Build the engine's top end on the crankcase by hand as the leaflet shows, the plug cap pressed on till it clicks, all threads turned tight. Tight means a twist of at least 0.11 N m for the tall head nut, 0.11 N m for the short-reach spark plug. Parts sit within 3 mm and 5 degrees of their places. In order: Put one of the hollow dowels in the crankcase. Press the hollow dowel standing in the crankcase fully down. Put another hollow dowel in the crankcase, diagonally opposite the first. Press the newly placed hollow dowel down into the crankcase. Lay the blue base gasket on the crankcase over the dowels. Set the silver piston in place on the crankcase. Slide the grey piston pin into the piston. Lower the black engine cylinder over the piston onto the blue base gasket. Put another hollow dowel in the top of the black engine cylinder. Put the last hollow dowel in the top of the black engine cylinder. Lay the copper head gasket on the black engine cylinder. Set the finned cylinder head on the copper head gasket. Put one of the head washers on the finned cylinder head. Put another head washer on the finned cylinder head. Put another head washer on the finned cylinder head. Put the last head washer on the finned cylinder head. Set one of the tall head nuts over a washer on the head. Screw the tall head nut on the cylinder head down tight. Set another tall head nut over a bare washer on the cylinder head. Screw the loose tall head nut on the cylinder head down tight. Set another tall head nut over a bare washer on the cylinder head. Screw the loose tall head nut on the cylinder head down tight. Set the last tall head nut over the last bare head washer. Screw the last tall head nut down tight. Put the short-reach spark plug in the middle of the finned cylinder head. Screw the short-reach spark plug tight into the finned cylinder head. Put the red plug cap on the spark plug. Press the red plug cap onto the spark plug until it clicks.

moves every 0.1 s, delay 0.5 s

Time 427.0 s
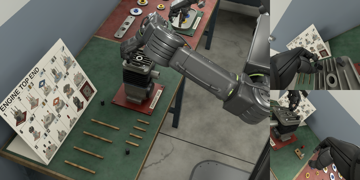C547 R549718557500600499401500513014t513520604i513559605m505536562r492534555l482533550e644673578 L498726505497600499600503507000t503469605i523452606m506462558r492465552l482466547e525654435

Lt503491498i499510498
Lt501486497i502515497
Lt497486497i502513497
hold
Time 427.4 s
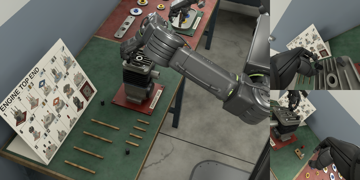C547 R549718557500600500401500513014t513520604i513559605m505536562r492534555l482533550e644673578 L498726504497600499600503507005t505473605i520447606m506462558r492465552l482466547e525654435

Lt498487496i502513495
Lt499486496i503513495
hold
Lt500485496i503513495
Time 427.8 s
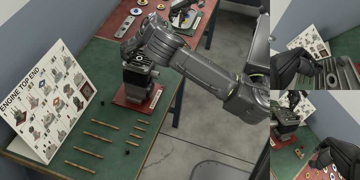C547 R549718557500600499401500513014t513520604i513559605m505536562r492534555l482533550e644673578 L498726505497600499600503507005t514473604i513450606m506462558r492465552l482466547e525654435

Li502513496
Lt501485497i501513496
Lt503485497i500513496
Lt497497500i502502500
